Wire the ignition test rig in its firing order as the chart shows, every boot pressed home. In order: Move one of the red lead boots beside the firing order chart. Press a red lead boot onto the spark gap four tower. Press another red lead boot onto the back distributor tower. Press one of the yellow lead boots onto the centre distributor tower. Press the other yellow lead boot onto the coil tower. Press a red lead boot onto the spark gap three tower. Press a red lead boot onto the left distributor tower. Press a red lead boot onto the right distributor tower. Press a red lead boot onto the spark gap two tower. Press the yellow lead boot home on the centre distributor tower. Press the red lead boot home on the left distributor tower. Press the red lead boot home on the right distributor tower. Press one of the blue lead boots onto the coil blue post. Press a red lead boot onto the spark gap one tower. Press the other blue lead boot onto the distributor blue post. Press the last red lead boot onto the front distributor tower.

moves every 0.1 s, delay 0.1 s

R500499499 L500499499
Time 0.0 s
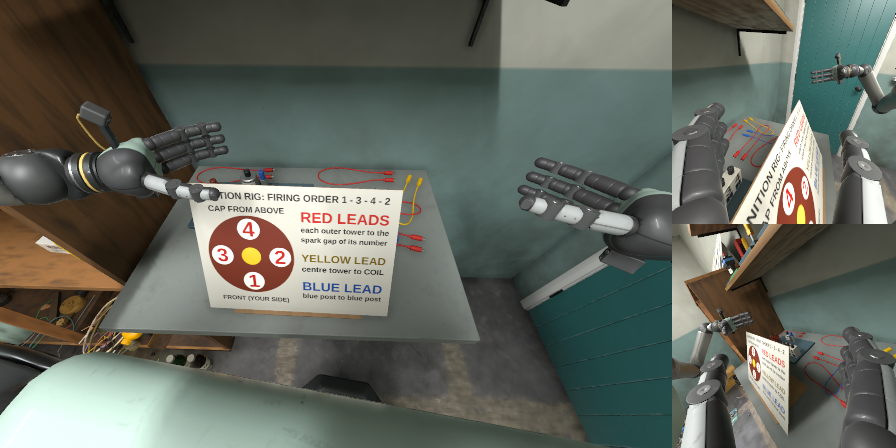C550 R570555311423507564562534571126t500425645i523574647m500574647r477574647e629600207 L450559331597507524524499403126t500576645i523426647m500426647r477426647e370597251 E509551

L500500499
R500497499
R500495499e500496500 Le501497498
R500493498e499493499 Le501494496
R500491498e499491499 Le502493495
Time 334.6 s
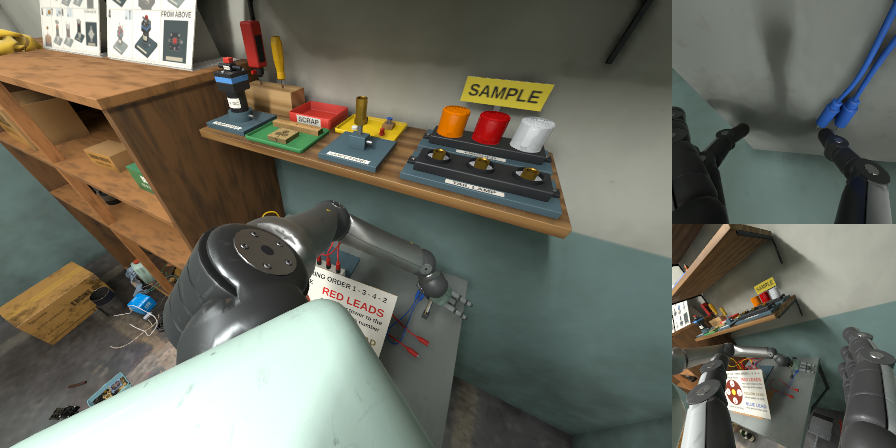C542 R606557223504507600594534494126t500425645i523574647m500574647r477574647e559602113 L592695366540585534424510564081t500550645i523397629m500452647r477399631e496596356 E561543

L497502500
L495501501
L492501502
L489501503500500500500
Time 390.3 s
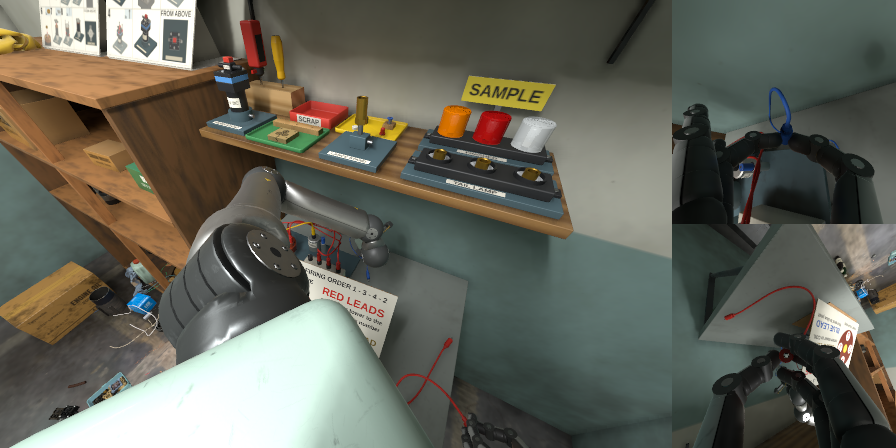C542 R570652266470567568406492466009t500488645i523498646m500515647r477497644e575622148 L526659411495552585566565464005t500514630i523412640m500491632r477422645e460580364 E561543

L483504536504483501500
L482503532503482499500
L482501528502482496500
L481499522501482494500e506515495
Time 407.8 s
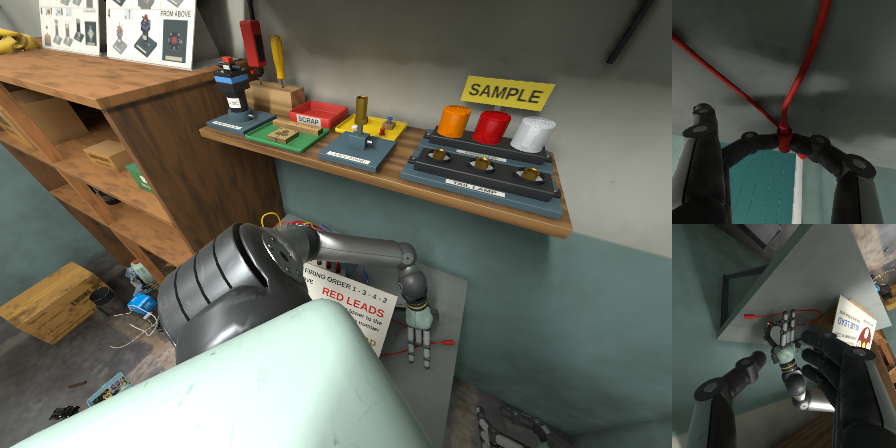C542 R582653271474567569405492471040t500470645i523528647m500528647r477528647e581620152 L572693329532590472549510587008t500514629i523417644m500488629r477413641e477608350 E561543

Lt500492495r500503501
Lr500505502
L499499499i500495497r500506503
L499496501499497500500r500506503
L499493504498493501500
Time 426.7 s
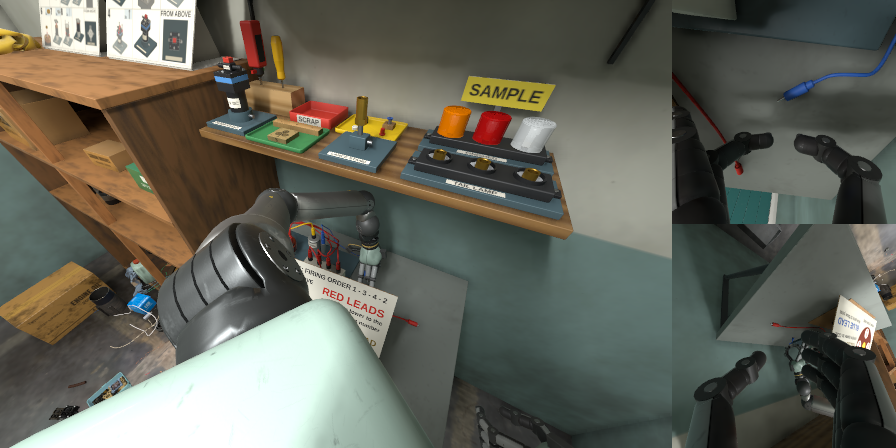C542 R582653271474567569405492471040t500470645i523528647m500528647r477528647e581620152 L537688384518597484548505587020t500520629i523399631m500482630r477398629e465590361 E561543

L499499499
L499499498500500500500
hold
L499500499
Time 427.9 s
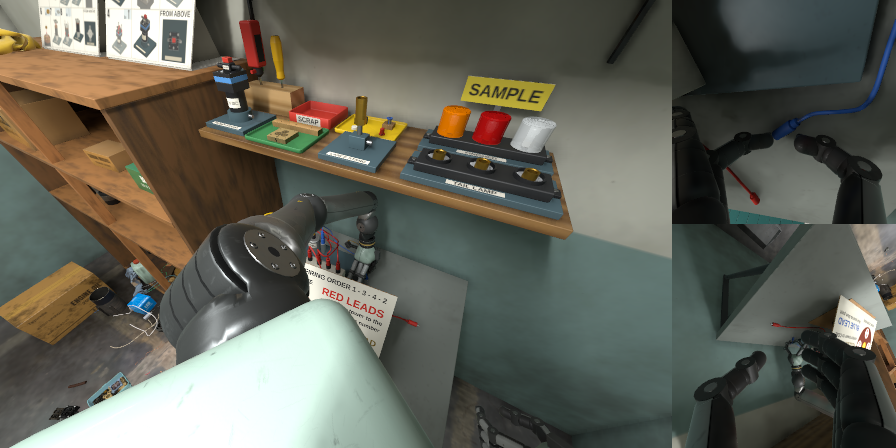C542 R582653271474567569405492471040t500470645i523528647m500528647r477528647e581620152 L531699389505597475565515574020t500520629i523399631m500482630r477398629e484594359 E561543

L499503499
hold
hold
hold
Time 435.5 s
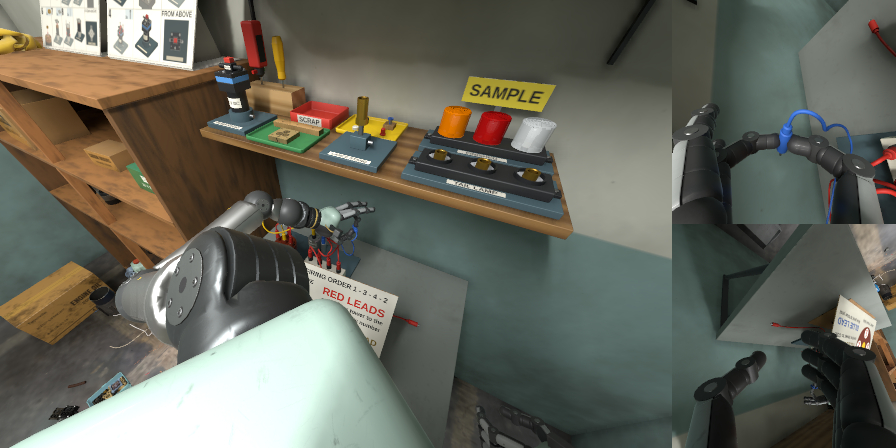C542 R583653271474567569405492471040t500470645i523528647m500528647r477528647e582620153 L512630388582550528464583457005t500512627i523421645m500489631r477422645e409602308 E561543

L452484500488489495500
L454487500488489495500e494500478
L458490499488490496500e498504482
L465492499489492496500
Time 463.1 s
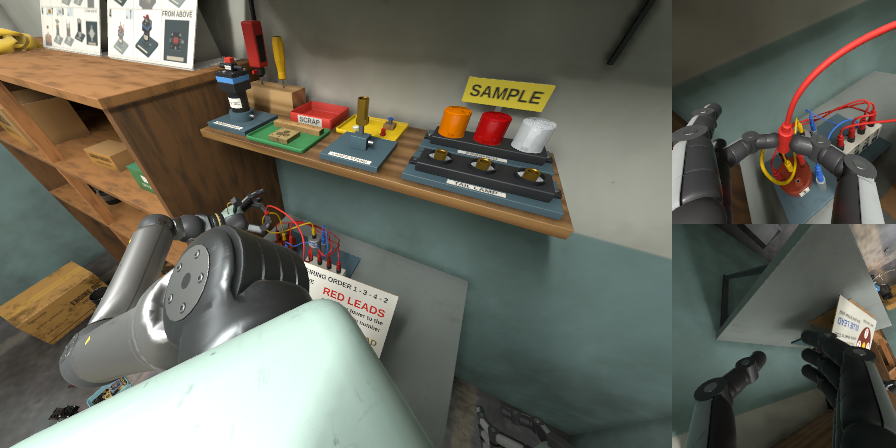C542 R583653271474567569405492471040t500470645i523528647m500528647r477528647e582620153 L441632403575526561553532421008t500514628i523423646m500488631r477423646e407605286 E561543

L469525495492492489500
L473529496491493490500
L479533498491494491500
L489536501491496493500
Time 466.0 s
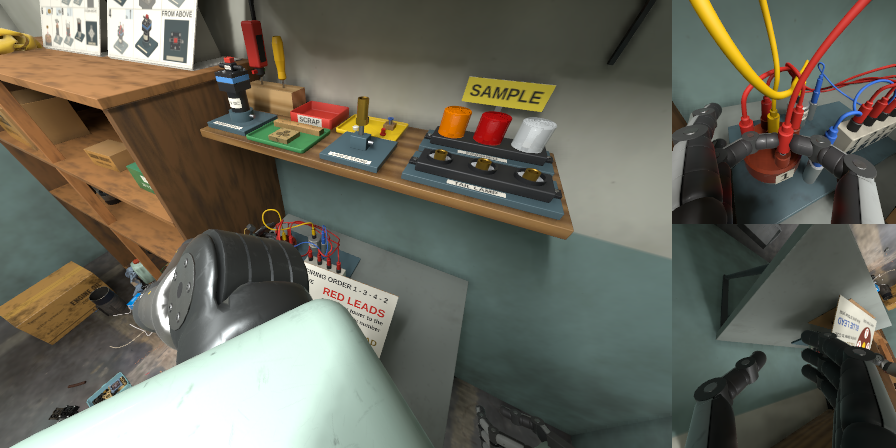C542 R583653271474567569405492471040t500470645i523528647m500528647r477528647e582620153 L446671412577528557560500420008t500514628i523423646m500488631r477423646e416610310 E561543

L500504498t500491495i500499499m500514492
L499504499t500490494m500517490r500499499
L499504499t500488493m500519488
L500503499500500500500t500486491m500521486
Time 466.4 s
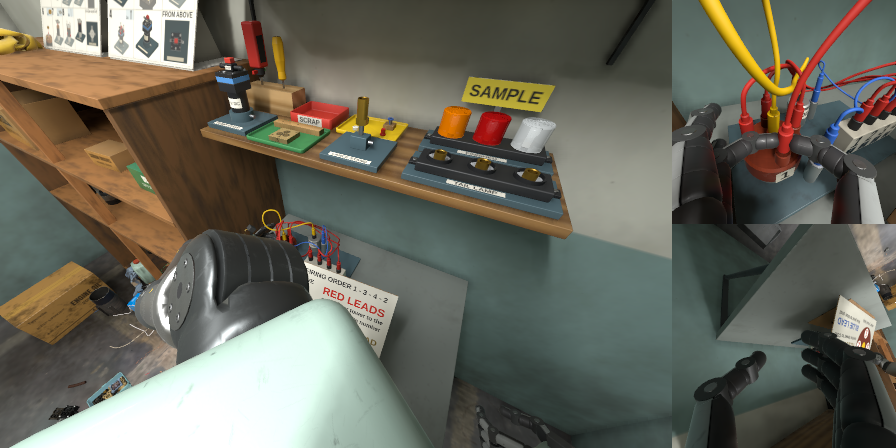C542 R583654271474567569405492471040t500470645i523528647m500528647r477528647e582620153 L446672412577528557560500420008t500514628i523423645m500489631r477423645e416610311 E561543

Lt500485490m500523484
Lt500484489m500526482
L499502498
hold
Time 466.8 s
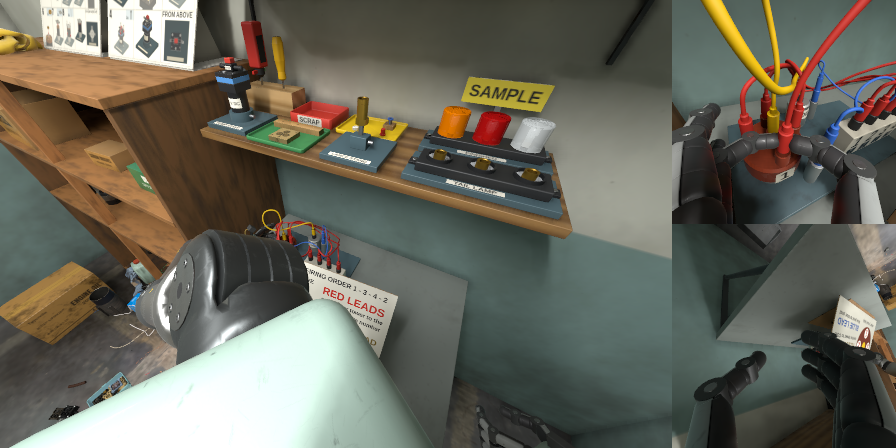C542 R583654271474567569405492471040t500470645i523528647m500528647r477528647e582620153 L446672412577528557560500420008t500514628i523422645m500489631r477422645e416610311 E561543

hold
L500503499498500502500
L500504499497500503500
L499507499497500503500
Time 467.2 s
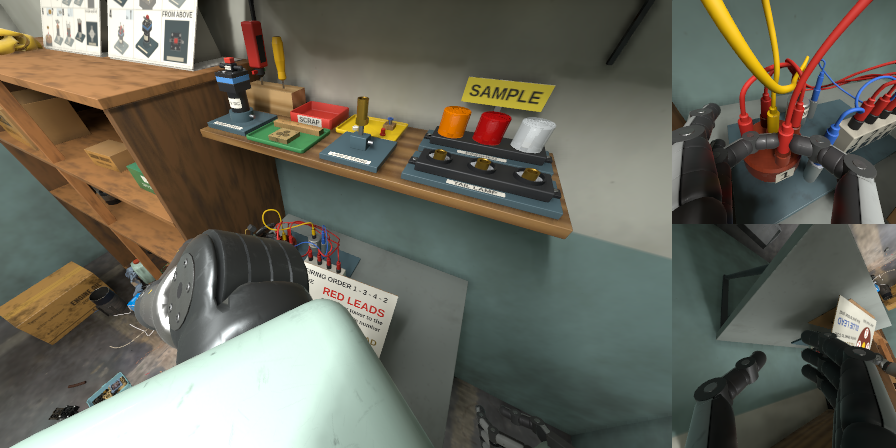C542 R583653271474567569405492471040t500470645i523528647m500528647r477528647e582620153 L446672412576530557560500420008t500514628i523422645m500489631r477422645e416610311 E561543

L499510499498500502500
L499513498
L498515498t500484491m500526481
L499512499499500501500
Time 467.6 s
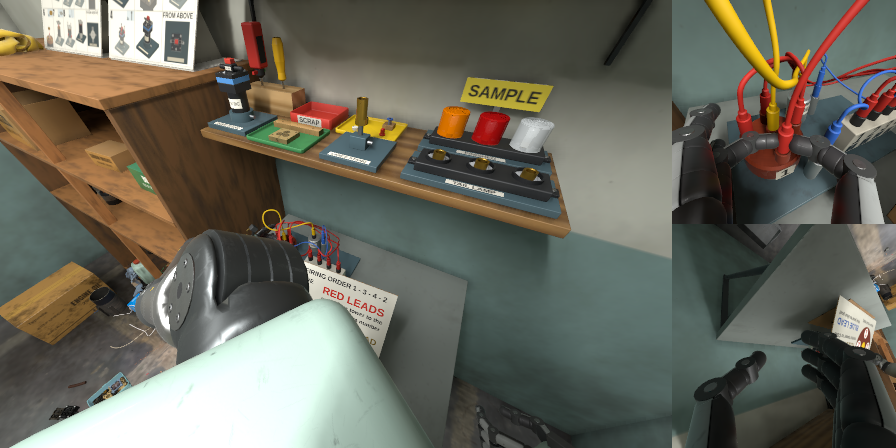C542 R583654272474567569405492471040t500470645i523528647m500528647r477528647e582620154 L446673413576532556559500420007t500514627i523422645m500489630r477422645e416609313 E561543

L499512498
hold
hold
L499506498
L498501498499499499500
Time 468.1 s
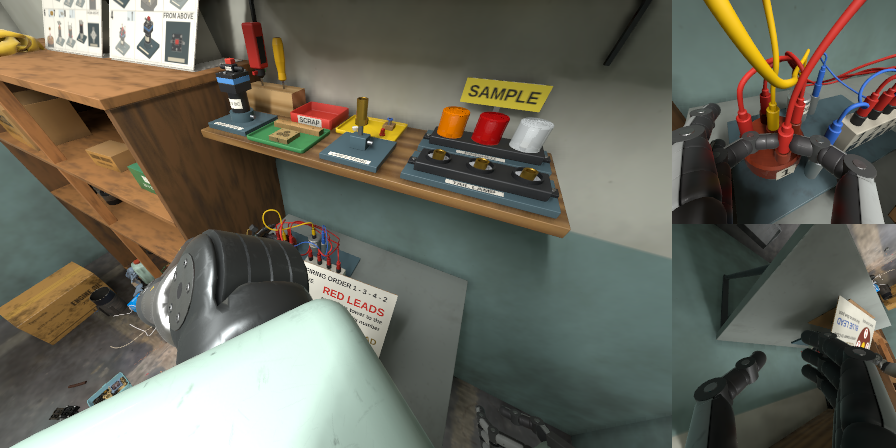C542 R583654272474567569405492471040t500470645i523528647m500528647r477528647e582620154 L446673413576532556559501420007t500514628i523422645m500489630r477422645e416610312 E561543

L499499499500500498500
hold
hold
L500499499
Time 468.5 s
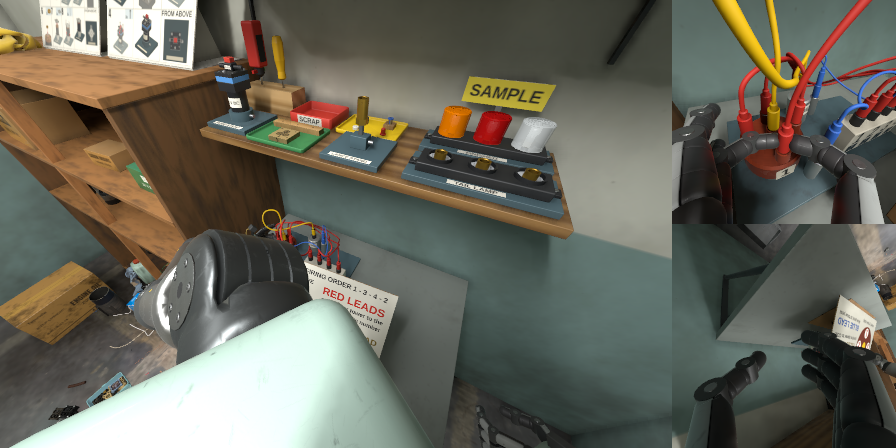C542 R583653271474567569405492471040t500470645i523528647m500528647r477528647e582620153 L446673412576532556559500419007t500514628i523422645m500489631r477422645e416609311 E561543

hold
Lt500486491m500524483r500501501
Lt500489493i500504502m500520487r500504502
L500498499t500492496i500505502m500514492r500505502
L500497499i500502501r500502501
Lt500493496i500499500m500513492
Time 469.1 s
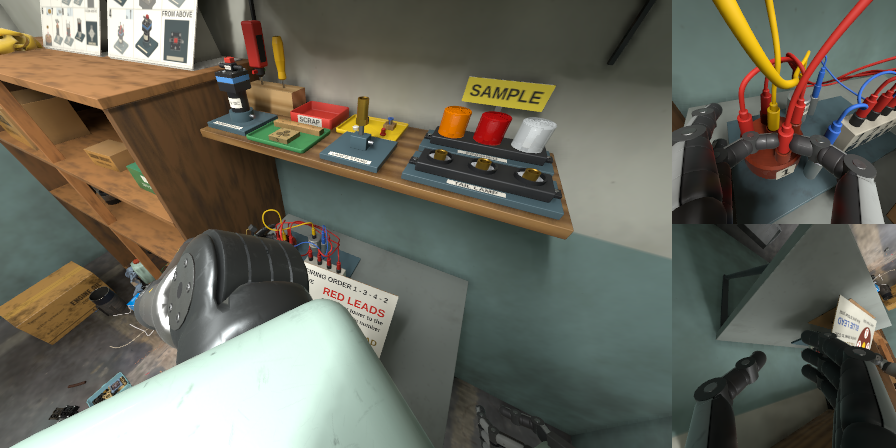C542 R583653271474567569405492471040t500470645i523528647m500528647r477528647e582620153 L446673412576532556559500420008t500514628i523426646m500489631r477425646e416610310 E561543

Lt500492495m500515491r500498499
Lt500490494i500498499m500517489r500498499
Lt500488493m500520487
Lt500490495m500516490
L500498499t500497498m500506497r500501500
Lt500501500i500500501m500500501
L500499499m500499500
Lt500501500
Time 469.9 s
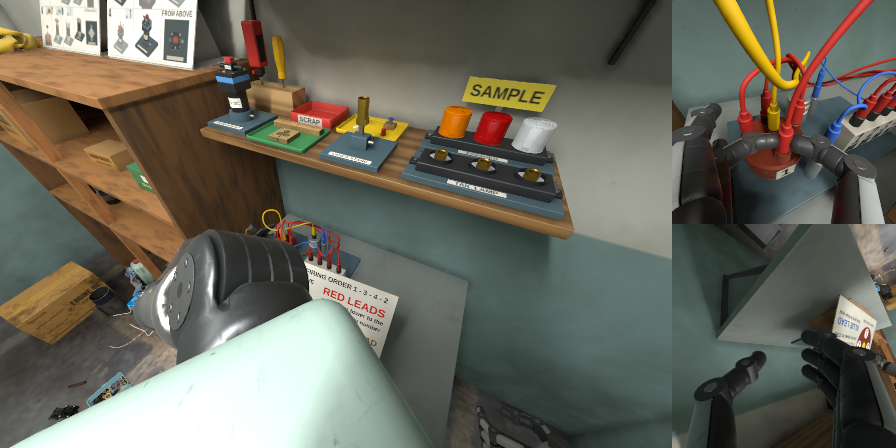C542 R583653271474567569405492471040t500470645i523528647m500528647r477528647e582620152 L446673412576531556559500420010t500516629i523423646m500488632r477425646e416609310 E561543

Lt500501500i500501500m500499499
L500498498t500503500m500497500
L497497497t500505500m500496500
L494497494500499499500t500505500m500496500
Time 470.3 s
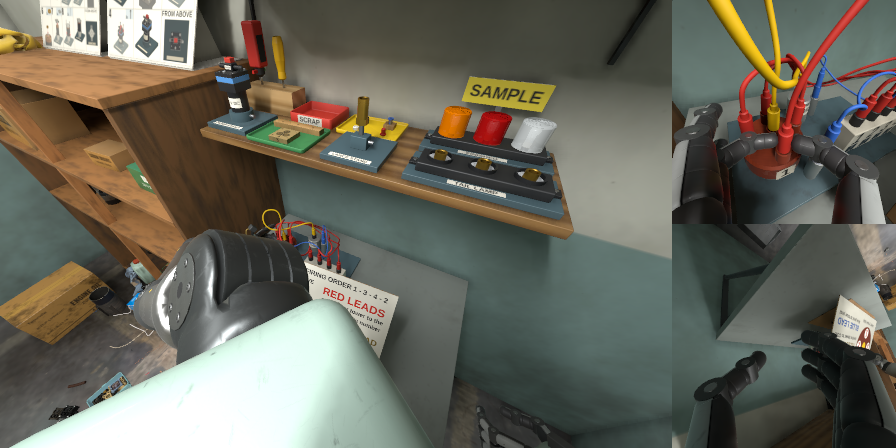C542 R583653271474567569405492471040t500470645i523528647m500528647r477528647e582620152 L446672412576531556559500420014t500517628i523424646m500485631r477425646e416609310 E561543

L491497491501498499500t500502500i500490495r500491496
L489497488502498498500t500499500i500484491r500481490
L486497487502497497500i500483490r500483491
L486497486503496497500i500485490m500500499r500487492
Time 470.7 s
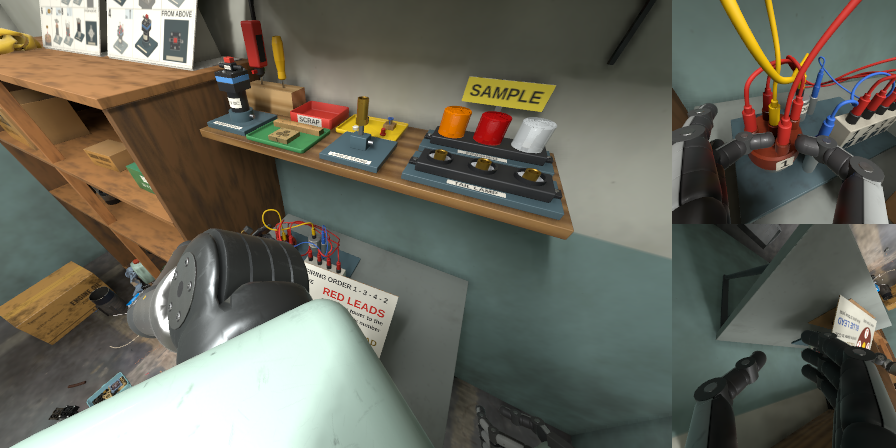C542 R583653271474567569405492471040t500470645i523528647m500528647r477528647e582620153 L442671408576529559561500421020t500520628i523413641m500482631r477413640e415610305 E561543

L487498486503495497500i500488491r500489492
L489499487503496496500r500491493
L491499490503497497500i500495496
L493500493502497498500r500496497
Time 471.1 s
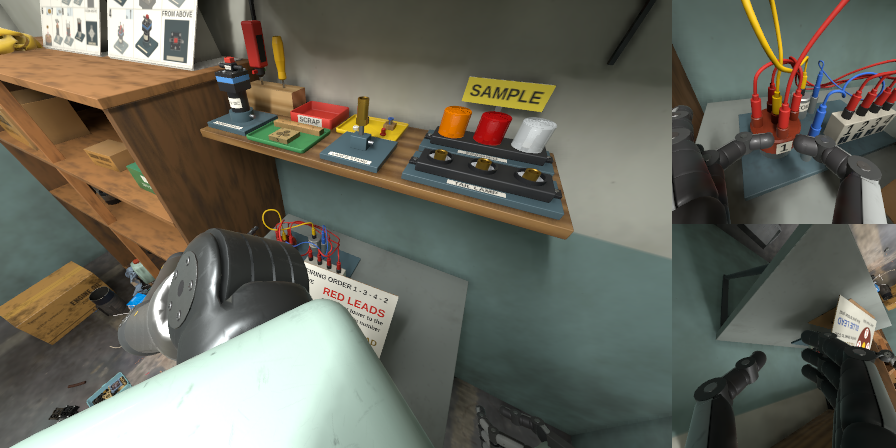C542 R583653271474567569405492471040t500470645i523528647m500528647r477528647e582620153 L437671404573523564566500425019t500519628i523400631m500482630r477400631e415612299 E561543

L496500495i500498499
hold
hold
hold
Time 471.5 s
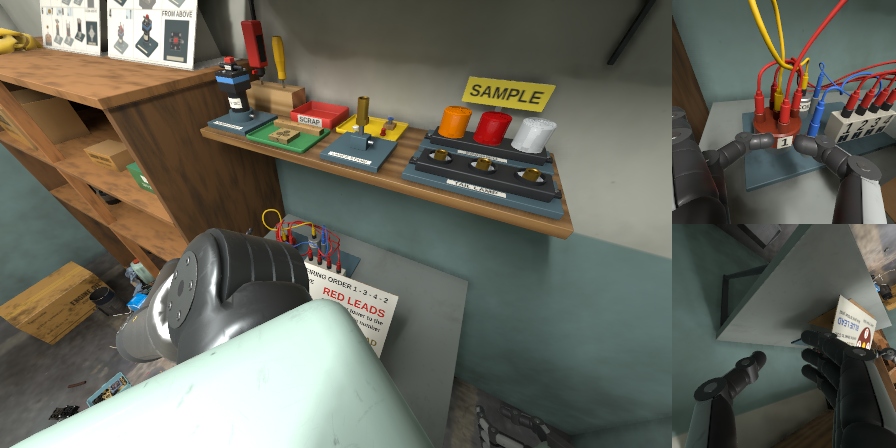C542 R583653271474567569405492471040t500470645i523528647m500528647r477528647e582620153 L435671402572521566568500427019t500519628i523397629m500482630r477397629e415613298 E561543

L496496494i500499499
L491494488499499501500
L486491481498499502500
L484487476498498503500
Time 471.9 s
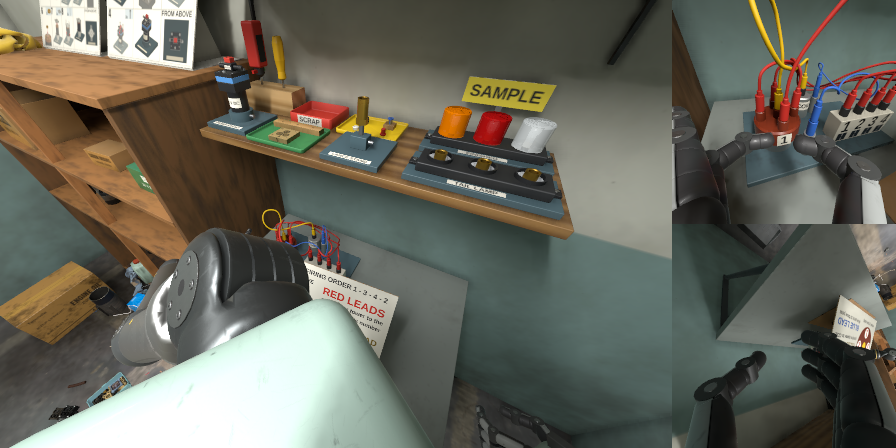C542 R583653271474567569405492471040t500470645i523528647m500528647r477528647e582620152 L433670399571523567569500427019t500519628i523398630m500482630r477397629e413612292 E561543

L482482473497497504500
L483479471495497505500
L484477470494497506500
L485476470494497506500
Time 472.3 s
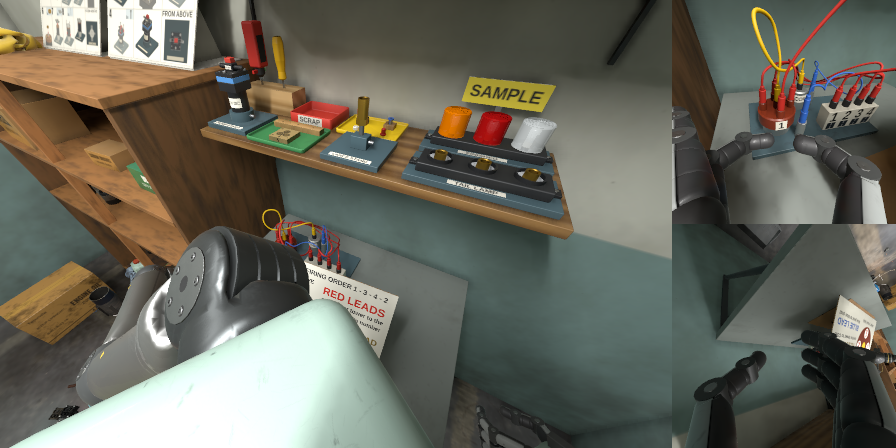C542 R583653271474567569405492471040t500470645i523528647m500528647r477528647e582620153 L425663388566532568571500430019t500519628i523398630m500482630r477397629e411609275 E561543

L487477473494497505500e494485466
L489479477495498505500e495485472
L492482482496498504500
L495486487497498503500
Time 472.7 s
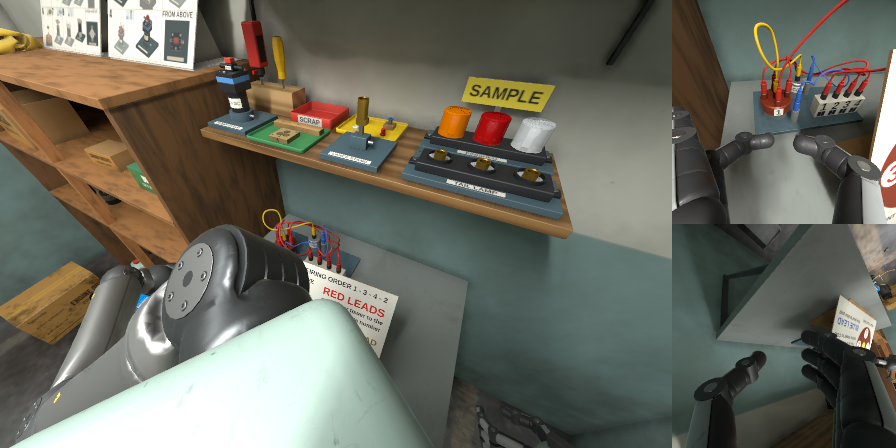C542 R583653271474567569405492471040t500470645i523528647m500528647r477528647e582620153 L420654377560543567574501433019t500519628i523398630m500482630r477397629e409604262 E561543

L498492493498499501500
hold
hold
hold
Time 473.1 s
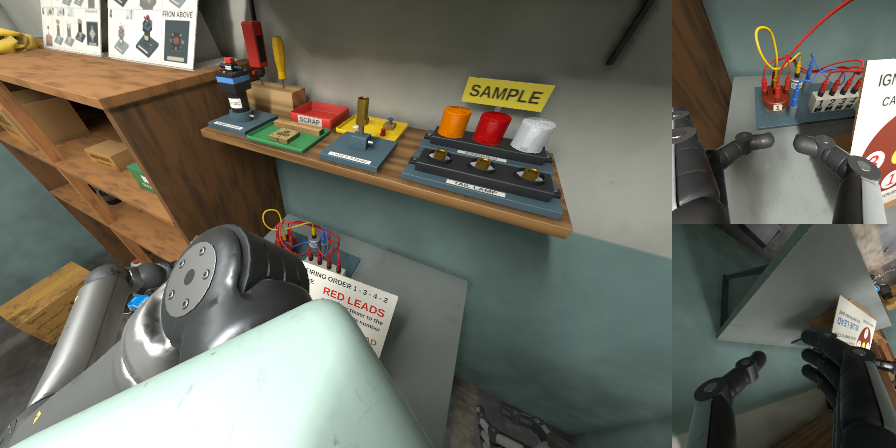C542 R583653271474567569405492471040t500470645i523528647m500528647r477528647e582620153 L419651375558546567575500434019t500519628i523398630m500482630r477397629e409603260 E561543

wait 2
L500500500
hold
L500500500
hold
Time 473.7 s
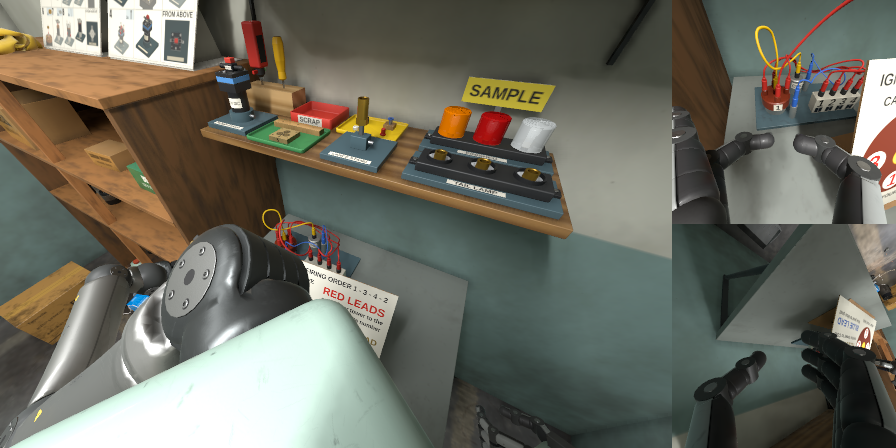C542 R583653271474567569405492471040t500470645i523528647m500528647r477528647e582620153 L419651375559546567575500434019t500519628i523398630m500482630r477397629e409603261 E561543

hold
hold
hold
hold
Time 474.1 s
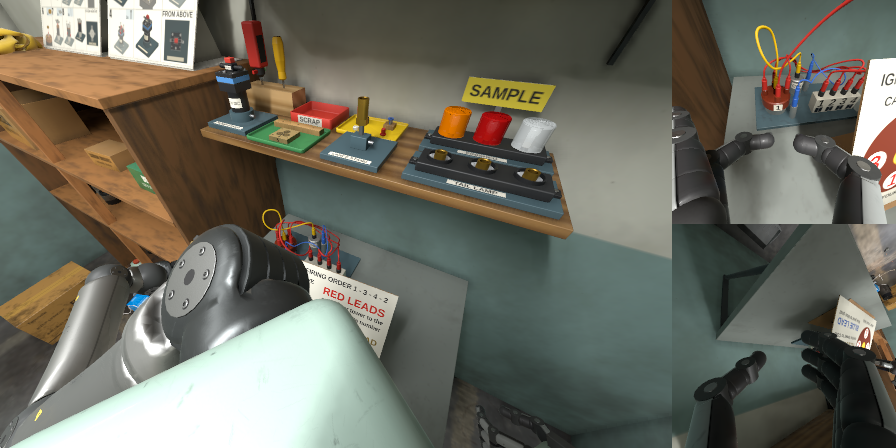C542 R583653271474567569405492471040t500470645i523528647m500528647r477528647e582620153 L419651375559546567575500434019t500519628i523398630m500482630r477397629e409603261 E561543

hold
hold
hold
hold
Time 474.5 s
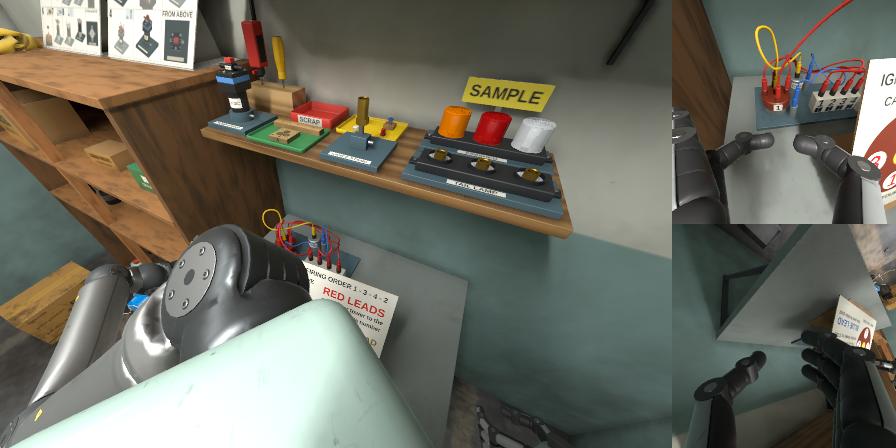C542 R583653271474567569405492471040t500470645i523528647m500528647r477528647e582620153 L419651375559546567575500434019t500519628i523398630m500482630r477397629e409603261 E561543

done
